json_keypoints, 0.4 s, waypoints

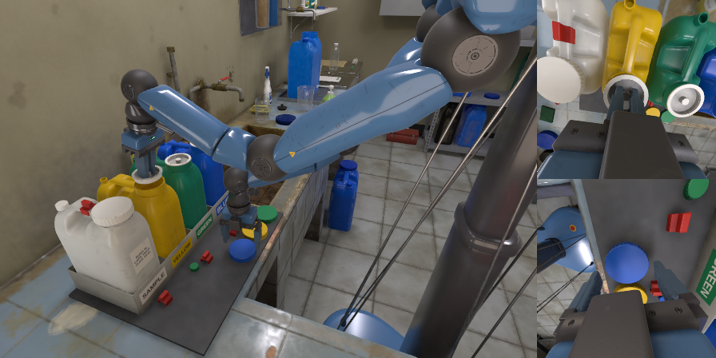R 489 101 384, 0 0 -100, 99 11 0, 94. L 696 205 649, 20 0 -98, 1 -100 0, 14. Base. Camera 148 698 1039, 33 -78 -53, -93 -38 -1
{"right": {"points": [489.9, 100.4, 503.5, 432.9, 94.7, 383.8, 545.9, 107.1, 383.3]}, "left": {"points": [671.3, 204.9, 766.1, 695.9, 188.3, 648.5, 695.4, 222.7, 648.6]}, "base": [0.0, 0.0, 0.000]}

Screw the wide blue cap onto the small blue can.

{"right": {"points": [489.5, 100.5, 503.6, 432.4, 94.8, 383.8, 545.5, 107.1, 383.4]}, "left": {"points": [669.0, 208.2, 745.0, 693.4, 198.6, 627.5, 693.1, 218.9, 627.5]}}
